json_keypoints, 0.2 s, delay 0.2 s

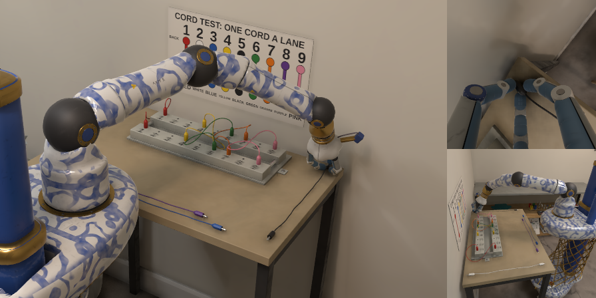R 675 -361 16, 51 -1 -86, -86 2 -51, 14, tips 0 -18 147, 12 5 146, -12 5 146. Base. Camera -867 -802 940, 78 39 -49, 47 -88 5
{"arm": {"points": [614.4, -359.3, 119.6, 689.9, -360.8, 24.8, 660.8, -360.2, 7.7], "thumb": [0.0, -18.2, 146.6], "index": [12.4, 4.9, 146.0], "middle": [-12.1, 4.8, 146.1]}, "base": [0.0, 0.0, 0.000]}

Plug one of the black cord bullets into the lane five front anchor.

{"arm": {"points": [617.6, -358.5, 118.2, 688.1, -360.1, 20.5, 671.0, -359.8, 10.2], "thumb": [0.0, -12.8, 144.7], "index": [9.6, 5.3, 144.4], "middle": [-9.0, 5.2, 144.0]}, "base": [0.1, -0.1, 0.000]}
